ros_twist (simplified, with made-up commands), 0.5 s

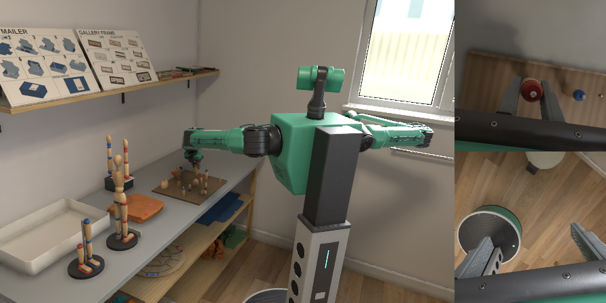R 420 -458 279, 0 0 -100, 0 -100 0, 110. L 823 319 75, 30 -28 -91, -68 -73 0, 26. Base. Camera -1159 783 927, 89 -30 -34, -30 -95 6

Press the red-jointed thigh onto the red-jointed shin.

right_twist: {linear: {x: -0.001, y: 0.001, z: 0.001}, angular: {x: 0.00, y: 0.00, z: 0.00}}
right_gripper: {position: 0.110}
left_twist: {linear: {x: -0.155, y: 0.032, z: 0.091}, angular: {x: -0.14, y: -0.16, z: -0.10}}
left_gripper: {position: 0.001}
cmd_vel: {linear: {x: 0.000, y: 0.000}, angular: {z: 0.000}}
